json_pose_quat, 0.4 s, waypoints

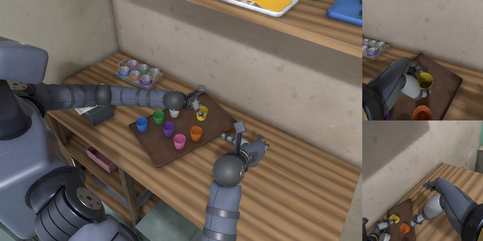R 575 -255 267, 45 76 -47, 81 -57 -14, 96, tips 15 -12 123, 21 106 124, 4 106 125, -13 107 122, -28 104 102. L 685 38 100, 48 -32 -82, -56 -83 0, 31, tips 15 -14 125, 15 -78 126, 6 -44 72, -10 -40 65, -21 -39 58. Base. Camera 92 -531 863, 45 53 -71, 78 -62 3
{"right": {"position": [0.575, -0.255, 0.267], "rotation": [0.289, -0.776, -0.363, -0.427], "gripper": 0.096, "thumb": [0.015, -0.012, 0.123], "index": [0.021, 0.106, 0.124], "middle": [0.004, 0.106, 0.125], "ring": [-0.013, 0.107, 0.122], "little": [-0.028, 0.104, 0.102]}, "left": {"position": [0.685, 0.038, 0.100], "rotation": [0.087, 0.912, -0.278, 0.290], "gripper": 0.031, "thumb": [0.015, -0.014, 0.125], "index": [0.015, -0.078, 0.126], "middle": [0.006, -0.044, 0.072], "ring": [-0.010, -0.040, 0.065], "little": [-0.021, -0.039, 0.058]}, "base": [0.000, 0.000, 0.000]}

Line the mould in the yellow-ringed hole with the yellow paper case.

{"right": {"position": [0.575, -0.254, 0.267]}, "left": {"position": [0.698, 0.184, 0.125], "rotation": [0.087, 0.915, -0.267, 0.291], "gripper": 0.030, "thumb": [0.015, -0.016, 0.125], "index": [0.015, -0.076, 0.126], "middle": [0.006, -0.044, 0.073], "little": [-0.022, -0.039, 0.059]}}
